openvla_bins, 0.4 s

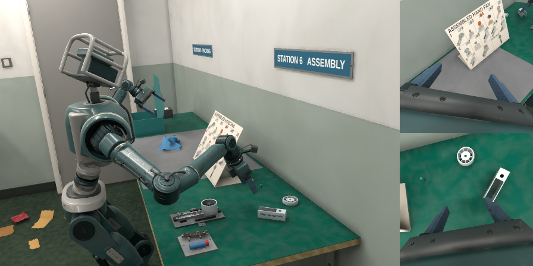R 192 206 1374, 46 80 38, 32 24 -92, 84. L -233 -151 1949, 84 55 -3, -44 64 -63, 110. Base. Camera 694, -7 -96 -28

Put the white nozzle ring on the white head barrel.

198 130 141 131 141 123 194 128 128 128 128 128 128 255 128 128 128
